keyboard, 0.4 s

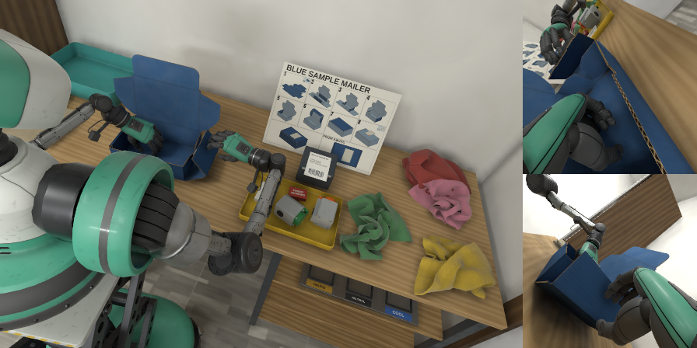R -44 776 766, -58 66 47, -69 -71 15, 35, tips 15 22 124, 21 72 125, 4 72 125, -12 73 122, -27 75 109. L -281 835 798, 5 98 21, -98 1 19, 30, tips 15 -24 124, 21 -69 125, 4 -70 125, -13 -70 122, -27 -72 109. Base. Camera 854, 10 75 66, 99 -14 0

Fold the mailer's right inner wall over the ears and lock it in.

R> a29 r2 w10 i5 e5 j1 L> z9
